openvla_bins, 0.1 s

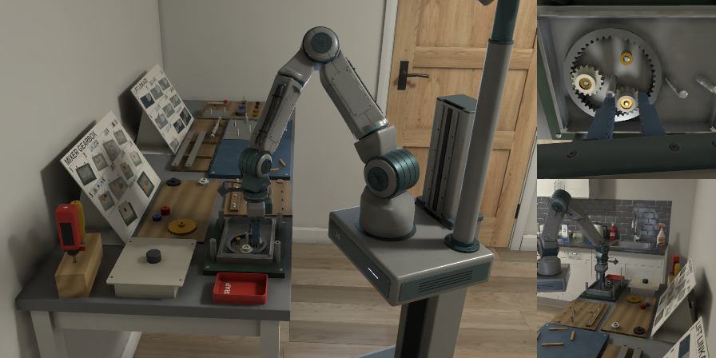R -35 159 1483, 0 90 43, -3 -43 90, 26. Base. Camera 842, 1 -90 -44

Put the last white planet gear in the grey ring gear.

128 127 127 128 128 128 79 128 128 128
